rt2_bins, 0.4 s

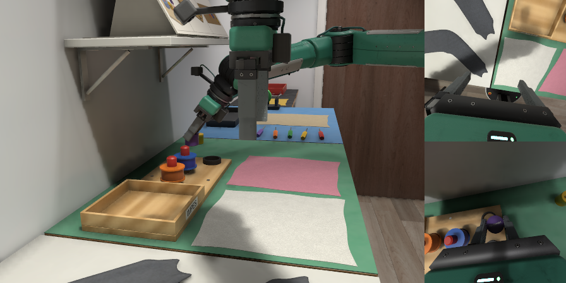R 795 -213 82, 60 0 -80, -1 -100 -1, 37. L 560 242 213, 0 0 -100, 0 -100 0, 110. Base. Camera 490 748 313, 24 -94 -24, -97 -24 -2

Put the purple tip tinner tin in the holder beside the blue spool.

0 143 144 113 128 128 128 192 128 128 128 128 128 128 0 128 128 128
